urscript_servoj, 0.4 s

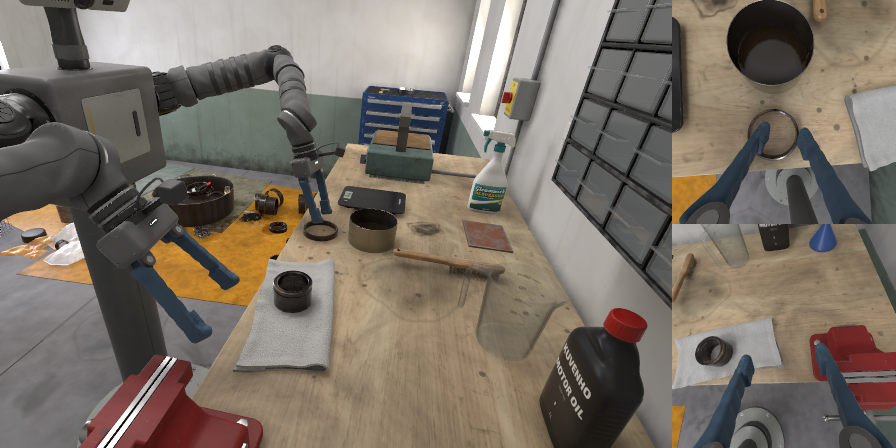R joints 54 79 -43 124 -135 85 12, 540 -381 160, 61 8 -79, 13 -99 -1, 96. L joints 110 33 -117 106 -115 73 44, 575 125 71, 31 -6 -95, -18 -98 0, 44. Camera 780 -753 520, -16 87 -47, 98 21 6
servoj([0.9427, 1.3776, -0.7515, 2.1613, -2.3601, 1.4824, 0.2019]) # right
rq_move(57) # right
servoj([1.9148, 0.5833, -2.0377, 1.8580, -2.0130, 1.2665, 0.7606]) # left
rq_move(165) # left

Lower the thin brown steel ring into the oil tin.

servoj([0.9441, 1.3764, -0.7524, 2.1612, -2.3625, 1.4856, 0.2013]) # right
servoj([1.9248, 0.6144, -2.0716, 1.8719, -2.0115, 1.2440, 0.7585]) # left
